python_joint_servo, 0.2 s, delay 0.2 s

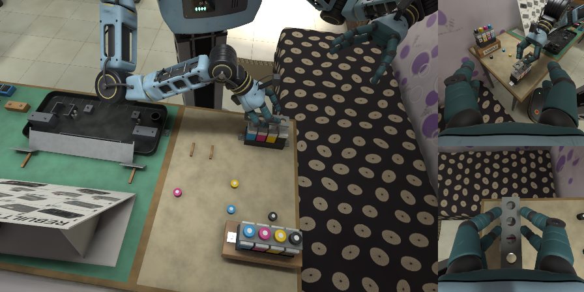R joints 42 23 -57 117 47 -73 97, 430 79 143, 29 61 -74, 90 -43 0, 27, tips 19 -22 131, 19 22 131, -19 24 131, -19 -23 131. L joints -2 53 29 114 -64 86 -137, 421 280 290, 32 -85 -41, -94 -35 1, 112, tips 19 66 131, 19 -66 131, -19 -66 131, -19 66 131. Torso joints 707. Base. Camera 785 -204 679, -48 17 -86, 29 96 3
right.servo_j([0.736, 0.398, -0.988, 2.045, 0.825, -1.271, 1.697])
right.gripper.move(0.027)
right.move_thumb(0.019, -0.022, 0.131)
right.move_index(0.019, 0.022, 0.131)
right.move_middle(-0.019, 0.024, 0.131)
right.move_ring(-0.019, -0.023, 0.131)
left.servo_j([-0.029, 0.922, 0.499, 1.998, -1.112, 1.493, -2.399])
left.gripper.move(0.112)
left.move_thumb(0.019, 0.066, 0.131)
left.move_index(0.019, -0.066, 0.131)
left.move_middle(-0.019, -0.066, 0.131)
left.move_ring(-0.019, 0.066, 0.131)
torso.move(0.707)
base.move(0.000, 0.000, 0.000)

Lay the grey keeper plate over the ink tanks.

right.servo_j([0.721, 0.355, -1.026, 1.990, 0.775, -1.229, 1.695])
right.move_thumb(0.019, -0.021, 0.131)
right.move_index(0.019, 0.021, 0.131)
right.move_middle(-0.019, 0.007, 0.126)
right.move_ring(-0.019, -0.006, 0.126)
